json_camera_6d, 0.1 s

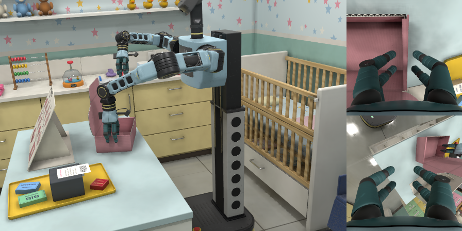R -288 -236 1988, 2 98 -20, -5 -20 -98, 37, tips 19 -27 131, 19 27 131, -19 27 131, -19 -27 131. L -274 100 1582, 5 94 32, 0 32 -95, 33, tips 19 25 131, 19 -24 131, -19 -25 131, -19 24 131. Base. Camera 1481, -5 -94 -32
{"right": {"position": [-0.288, -0.236, 1.988], "rotation": [0.998, -0.033, -0.047, -0.053, -0.197, -0.979], "gripper": 0.037, "thumb": [0.019, -0.027, 0.131], "index": [0.019, 0.027, 0.131], "middle": [-0.019, 0.027, 0.131], "ring": [-0.019, -0.027, 0.131]}, "left": {"position": [-0.274, 0.100, 1.582], "rotation": [0.999, -0.050, -0.018, -0.001, 0.323, -0.946], "gripper": 0.033, "thumb": [0.019, 0.025, 0.131], "index": [0.019, -0.024, 0.131], "middle": [-0.019, -0.025, 0.131], "ring": [-0.019, 0.024, 0.131]}, "base": [0.000, 0.000, 0.000]}

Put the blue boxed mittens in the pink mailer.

{"right": {"position": [-0.288, -0.237, 1.988], "rotation": [0.998, -0.033, -0.047, -0.053, -0.197, -0.979], "gripper": 0.037, "thumb": [0.018, -0.027, 0.131], "index": [0.019, 0.027, 0.131], "middle": [-0.019, 0.027, 0.131], "ring": [-0.019, -0.027, 0.132]}, "left": {"position": [-0.257, 0.055, 1.553], "rotation": [0.995, -0.025, -0.093, -0.079, 0.326, -0.942], "gripper": 0.033, "thumb": [0.019, 0.025, 0.131], "index": [0.019, -0.024, 0.131], "middle": [-0.019, -0.025, 0.131], "ring": [-0.019, 0.024, 0.131]}, "base": [0.000, 0.000, 0.000]}
